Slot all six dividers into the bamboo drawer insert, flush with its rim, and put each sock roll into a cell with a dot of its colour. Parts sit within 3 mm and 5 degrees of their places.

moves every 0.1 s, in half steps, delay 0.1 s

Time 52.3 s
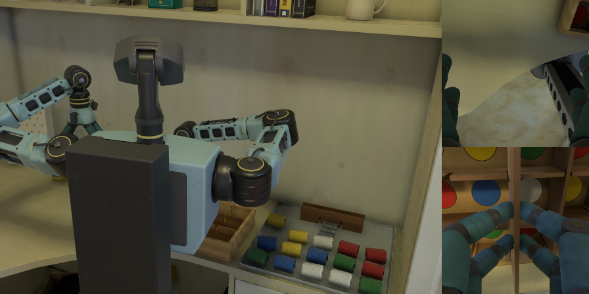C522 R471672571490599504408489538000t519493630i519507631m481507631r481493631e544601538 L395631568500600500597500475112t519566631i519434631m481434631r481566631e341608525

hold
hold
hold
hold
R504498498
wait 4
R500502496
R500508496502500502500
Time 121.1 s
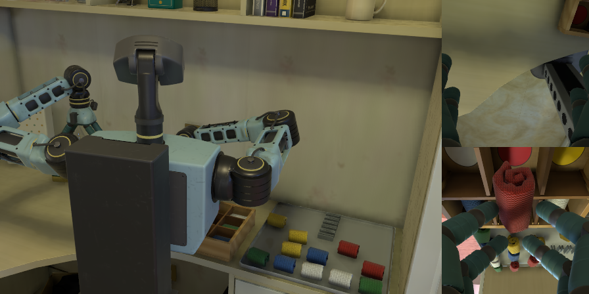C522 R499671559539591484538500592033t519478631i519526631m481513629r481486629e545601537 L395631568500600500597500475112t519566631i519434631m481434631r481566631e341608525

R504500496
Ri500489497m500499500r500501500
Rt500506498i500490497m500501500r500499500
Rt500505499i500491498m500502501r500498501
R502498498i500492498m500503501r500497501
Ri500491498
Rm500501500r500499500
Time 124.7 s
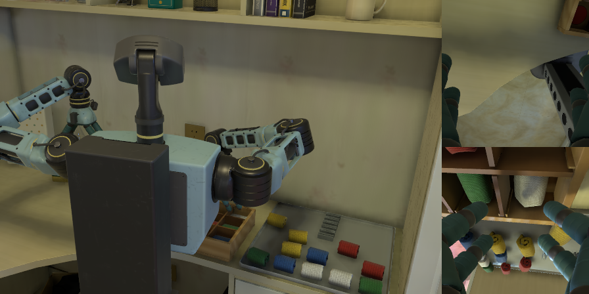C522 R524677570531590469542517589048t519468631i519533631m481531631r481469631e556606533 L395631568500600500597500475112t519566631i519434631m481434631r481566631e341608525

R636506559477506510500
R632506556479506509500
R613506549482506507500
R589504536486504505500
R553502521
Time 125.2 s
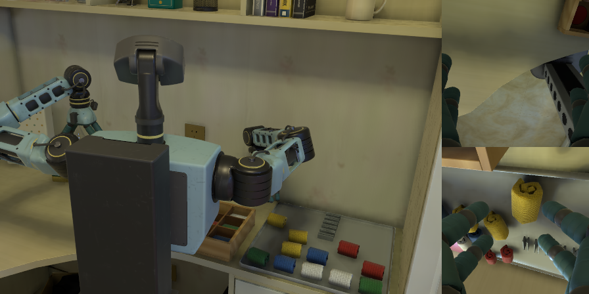C522 R549679581523586454544533583047t519469631i519532631m481531631r481469631e554612534 L395631568500600500597500475112t519566631i519434631m481434631r481566631e341608525

hold
hold
hold
hold
hold
R511514487
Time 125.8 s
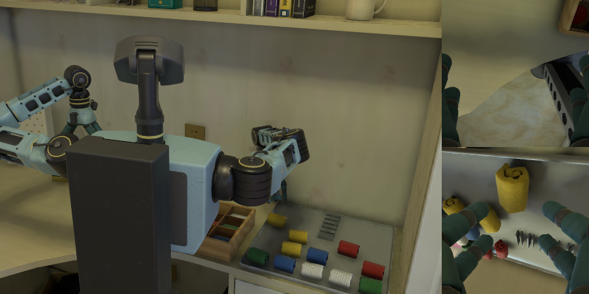C522 R552679583523585453544534583047t519469631i519532631m481531631r481469631e552613535 L395631568500600500597500475112t519566631i519434631m481434631r481566631e341608525

R520528475
R528544464e531506482
R529550460
R522548465
R512542473
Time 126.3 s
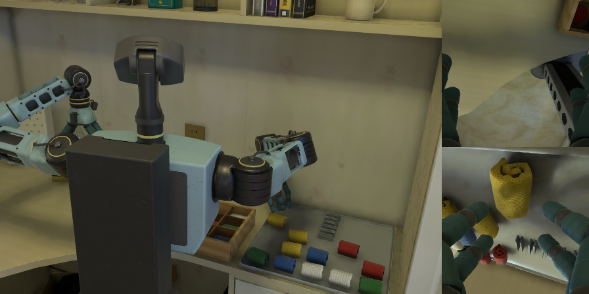C522 R557687577523585453544534583047t519469631i519532631m481531631r481469631e558615531 L395631568500600500597500475112t519566631i519434631m481434631r481566631e341608525

R505528484
hold
hold
Rt500506500i500494500m500494500r500506500
Rt500502500i500497500m500498500r500502500
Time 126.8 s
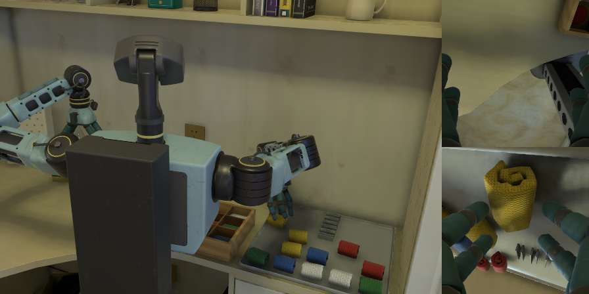C522 R557691575523585453544534583045t519470631i519531631m481530631r481470631e559616531 L395631568500600500597500475112t519566631i519434631m481434631r481566631e341608525

Rt500505499i500492499m500493499r500507499
Rt500507498i500487497m500489498r500511498
Rt500508498i500486497m500489498r500511498
Rt500510498i500484497m500490498r500510498
Rt500511498i500484496m500493498r500507498
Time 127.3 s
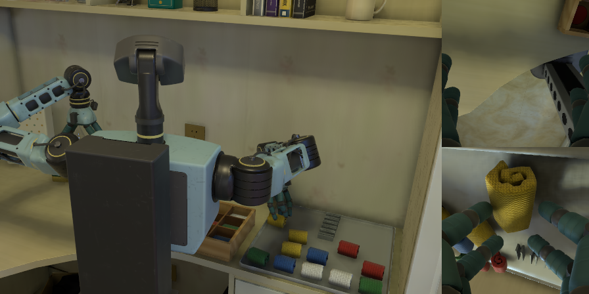C522 R557691575523585453544534583039t519472631i519528631m481518629r481482629e559616531 L395631568500600500597500475112t519566631i519434631m481434631r481566631e341608525

hold
hold
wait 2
R502494498 L502494498
R502484498e496486502 L502484498e500484502
R502468498e496470502 L500468498e500468502
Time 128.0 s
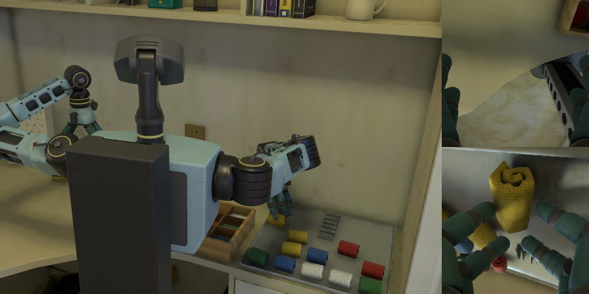C522 R557690575523585453544534583035t519475631i519526631m481514628r481486628e559615531 L395630568500600500597500475112t519566631i519434631m481434631r481566631e341608525

R500450496e498454502 L500450496e500452502
R500436496e500444500 L500436496e502442504
R500432496e500440500 L502432496e502438506
R502438498e498444502 L502436498e502440504
R502442498e496446502 L502442498e502442504
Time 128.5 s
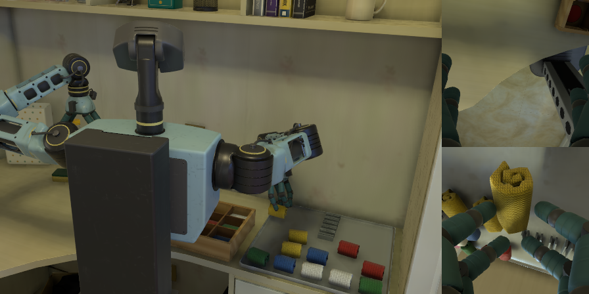C522 R557680575523585453544534583033t519475630i519525630m481514628r481486628e560607530 L395620568500600500597500475112t519566631i519434631m481434631r481566631e341599526

R502444498e496448502 L502444498e500444502
R500444498e496448502 L502446498e500444502
R500446498e496448502 L500446496e500444502
R500452496e494452504 L500452496e500448498
R502466496e492462505 L500466496e500458498
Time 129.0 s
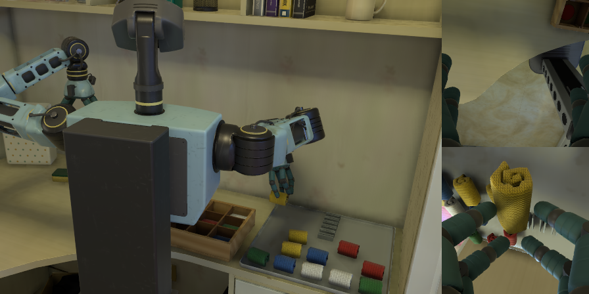C522 R557667575523585453544534583033t519476630i519525630m481514628r481486628e560593530 L395607568500600500597500475112t519566631i519434631m481434631r481566631e341585526

L502482498
hold
R500498498
hold
hold
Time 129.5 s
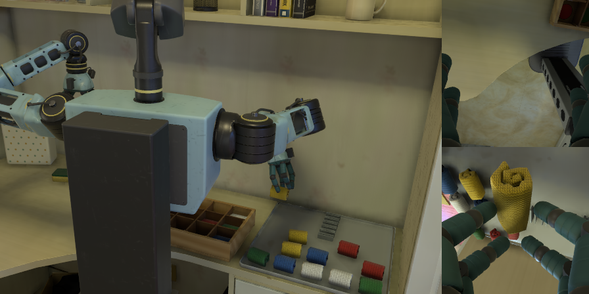C522 R557665575523585453544534583032t519476630i519524630m481514628r481486628e559590531 L395605568500600500597500475112t519566631i519434631m481434631r481566631e341582525

hold
B501506497
B503517493
B505529487
B506539483
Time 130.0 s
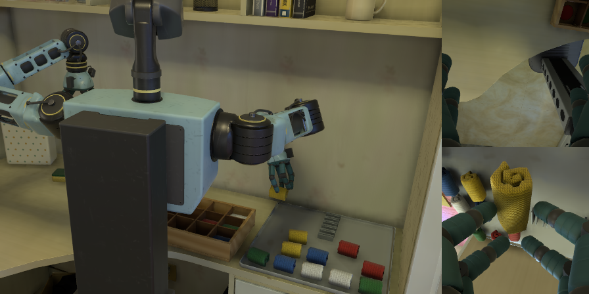C522 R556665575522585453545534582032t519476630i519524630m481514628r481486628e557590531 L394604570499600500597501474112t519566631i519434631m481434631r481566631e339582528

B508548479
B509553477
B509555476
B509553477
B508548479
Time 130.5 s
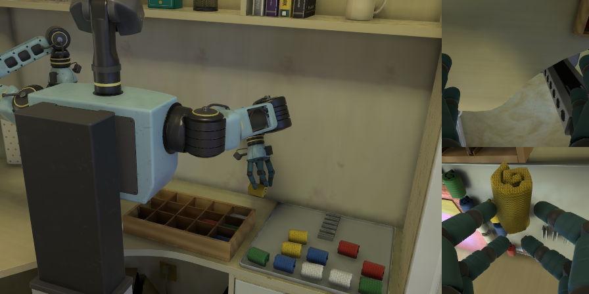C522 R535664579518585451553534578032t519476630i519524630m481514628r481486628e533590535 L374605590500600500594500465112t519566631i519434631m481434631r481566631e316582553

B507539482
B505529487
B503518492
hold
hold
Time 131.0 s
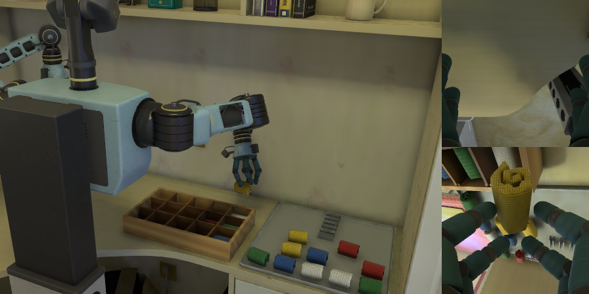C522 R527664582516585450556534575032t519476630i519524630m481514628r481486628e523590537 L366605599500600500592500461112t519566631i519434631m481434631r481566631e307582565

hold
hold
hold
hold
hold
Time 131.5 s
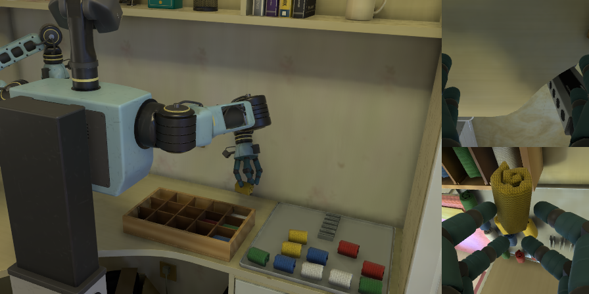C522 R528664582516585450556534576032t519476630i519524630m481514628r481486628e523590537 L367604599500600500592500461112t519566631i519434631m481434631r481566631e307582564

hold
hold
R489500493506496498500
R473502490510492493500
R455504485517486489500
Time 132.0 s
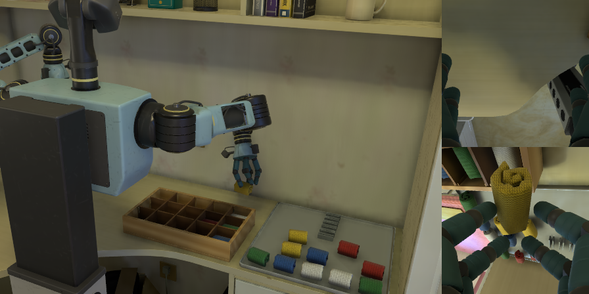C522 R526665581518586452555531577032t519476630i519524630m481514628r481486628e525589536 L367604599500600500592500461112t519566631i519434631m481434631r481566631e307582564

R439506480525482486500
R428506475529478486500
R426506473529476486500
R430508474527478486500
R440510478525480488500
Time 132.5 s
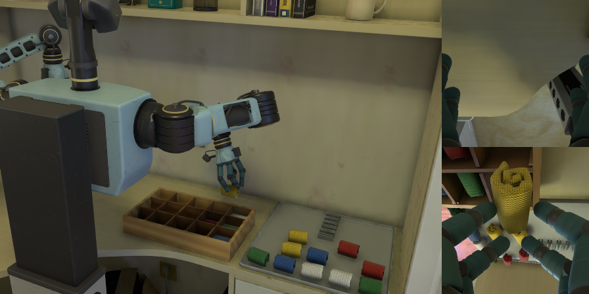C522 R513666577534590473544510589032t519476630i519524630m481514628r481487628e529585531 L367604598500600500592500461112t519566631i519434631m481434631r481566631e307582565

R457512485520486493500
R473514490512492495500e494500506
R486518493e493502509
R494518494
R496514496
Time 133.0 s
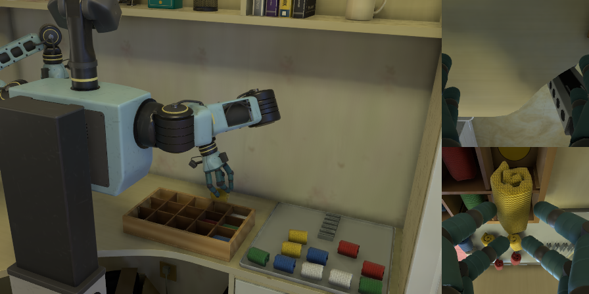C522 R507670576539591484539500592032t519476630i519524630m481514628r481487628e529585532 L367604599500600500592500461112t519566631i519434631m481434631r481566631e307582565

hold
hold
hold
hold
R502516498
R502534500
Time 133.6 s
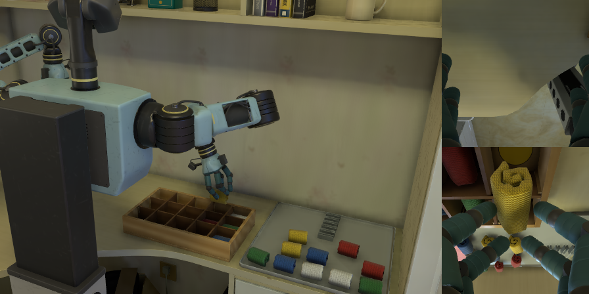C522 R506671576539591484539500592032t519476630i519524630m481514628r481487628e528586532 L367604599500600500592500461112t519566631i519434631m481434631r481566631e307582565

R500548500
R500552498
R500544498
R500534496t500505499i500492498
R500520498t500502500i500497500
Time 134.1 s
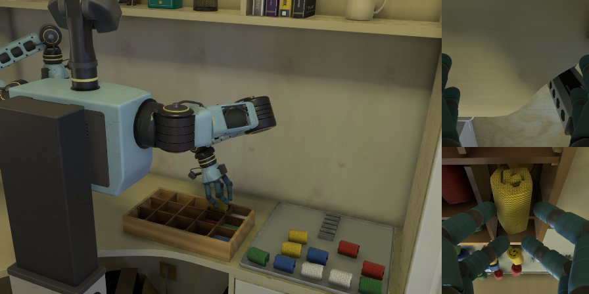C522 R506681576539591483539500592032t519476630i519524630m481514628r481487628e526591534 L367604599500600500592500461112t519566631i519434631m481434631r481566631e307582565

Rt500499500i500501500m500501500r500499500
Rt500497500i500503500m500503500r500497500
Rt500496500i500504500m500505501r500495501
hold
Rt500499500i500501500m500507501r500493501
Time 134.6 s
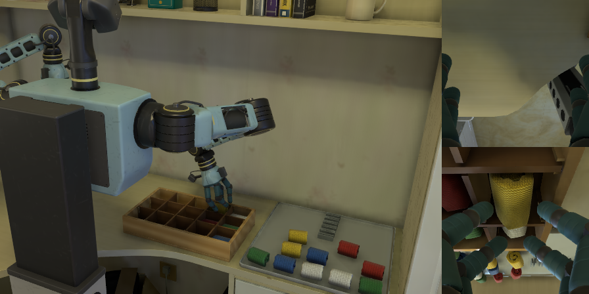C522 R506682576539591484539500592041t519472631i519529631m481517628r481483628e526592534 L367604599500600500592500461112t519566631i519434631m481434631r481566631e307582565

Rm500508502r500492502
Rm500508502r500491502
Rm500507502
Rr500495501
hold
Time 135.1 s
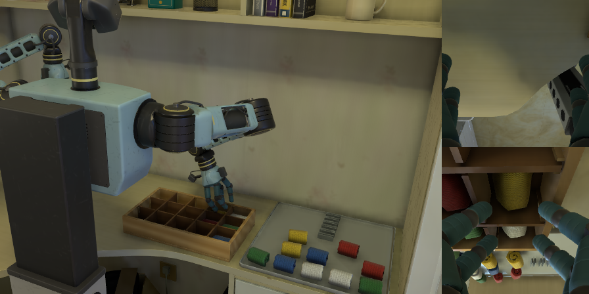C522 R506682576539591484539500592041t519471631i519529631m481527631r481473630e526592534 L367604599500600500592500461112t519566631i519434631m481434631r481566631e307582565

hold
Rm500501500
hold
R502494496t500497500i500503500m500503500r500497500
R507476489500498500500m500503500
R522464474
R547468445500498500500e543468451
